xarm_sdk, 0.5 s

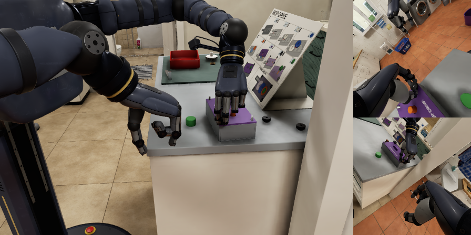R 452 -106 1006, 0 0 -100, 69 72 0, 27, tips 15 17 124, 15 75 125, 6 43 74, -10 41 66, -21 39 59. L 520 145 950, -1 1 -100, -16 99 1, 15, tips 13 -32 124, 24 -62 126, 6 -62 125, -10 -40 64, -21 -39 57. Base. Camera 655 -510 1286, -34 83 -45, 93 35 -4
right.set_servo_cartesian([451.8, -106.0, 1006.1, 180.0, 0.1, 136.2])
right.set_gripper_position(237)
right.move_thumb(15.3, 17.5, 124.4)
right.move_index(15.2, 75.4, 125.2)
right.move_middle(6.5, 43.1, 73.7)
right.move_ring(-9.8, 40.6, 65.6)
right.move_little(-21.5, 39.3, 59.4)
left.set_servo_cartesian([519.5, 144.7, 949.6, 179.6, -0.2, -170.9])
left.set_gripper_position(134)
left.move_thumb(13.0, -31.7, 124.0)
left.move_index(24.3, -61.8, 126.2)
left.move_middle(6.3, -61.8, 125.1)
left.move_ring(-9.9, -40.4, 63.7)
left.move_little(-21.3, -39.2, 57.1)
base.move(0.0, 0.0, 0.0)

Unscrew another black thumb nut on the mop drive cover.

right.set_servo_cartesian([452.3, -106.7, 1006.3, 179.9, 0.2, 136.1])
right.set_gripper_position(235)
right.move_thumb(15.2, 17.6, 124.4)
right.move_index(15.2, 75.2, 125.2)
right.move_middle(6.5, 43.4, 73.5)
right.move_little(-21.1, 38.5, 58.9)
left.set_servo_cartesian([518.2, 143.2, 949.6, 179.7, -0.1, -130.4])
left.set_gripper_position(1)
left.move_thumb(17.5, -50.9, 118.1)
left.move_index(22.4, -49.4, 122.0)
left.move_middle(6.1, -52.9, 121.4)
left.move_ring(-9.9, -40.4, 59.6)
left.move_little(-20.7, -40.0, 53.5)
base.move(-0.1, -0.1, 0.0)
